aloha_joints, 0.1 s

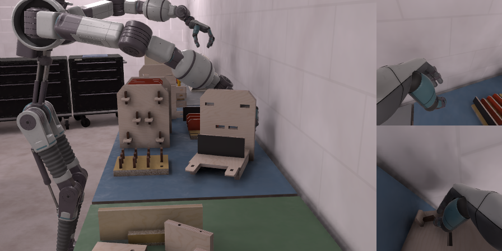R joints 97 29 -122 55 40 -70 66, 901 -476 114, -15 -66 -74, 91 -39 16, 5, tips 22 40 153, 24 77 155, 8 55 91. L joints 129 60 -122 85 117 -38 22, 810 357 421, 0 -47 -88, -100 2 -1, 42, tips 21 -27 153, 34 -89 154, 9 -89 154. Torso joints 543. Base. Camera 555 -2007 565, 6 96 -26, 100 -7 -1
[2.243, 1.040, -2.124, 1.491, 2.047, -0.662, 0.384, 0.35, 0.021, -0.027, 0.153, 0.034, -0.089, 0.154, 0.009, -0.089, 0.154, 1.688, 0.502, -2.132, 0.955, 0.706, -1.218, 1.158, 0.04, 0.022, 0.040, 0.153, 0.024, 0.077, 0.155, 0.008, 0.055, 0.091, 0.543, 0.000, 0.000, 0.000]

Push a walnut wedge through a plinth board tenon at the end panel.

[2.238, 1.040, -2.125, 1.490, 2.049, -0.660, 0.381, 0.35, 0.021, -0.027, 0.153, 0.034, -0.089, 0.154, 0.010, -0.089, 0.155, 1.682, 0.501, -2.126, 0.942, 0.718, -1.214, 1.147, 0.03, 0.021, 0.041, 0.153, 0.023, 0.075, 0.155, 0.008, 0.055, 0.092, 0.543, 0.000, 0.000, 0.000]
